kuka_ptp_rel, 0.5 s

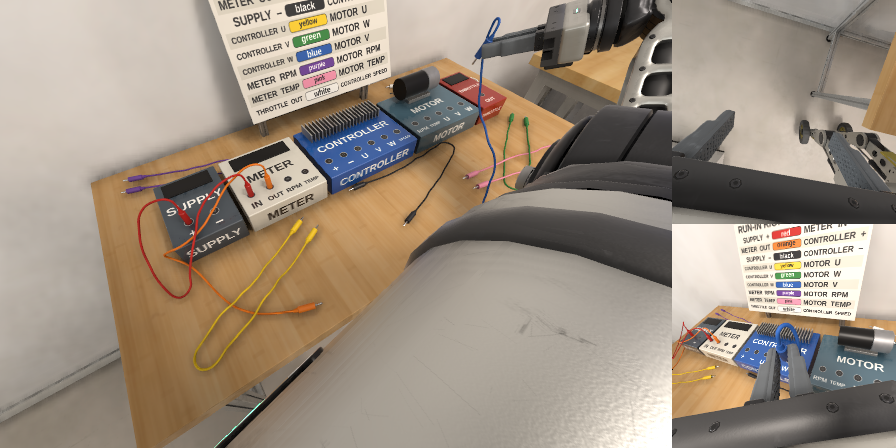R joints -16 46 78 93 97 -96 -49, 292 -588 275, 87 30 -39, 33 -94 0, 11. L joints -25 66 52 127 83 -111 11, 294 429 216, 20 -3 -98, -15 -99 0, 110. Torso joints 477. Base. Head -43 54. Camera 93 -49 480, 43 -39 -81, -68 -73 0

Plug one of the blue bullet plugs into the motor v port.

R: PTP_REL {A1 5.03, A2 8.45, A3 -11.53, A4 -25.13, A5 -8.51, A6 10.62, A7 -12.26}
R: GRIP(0.0)
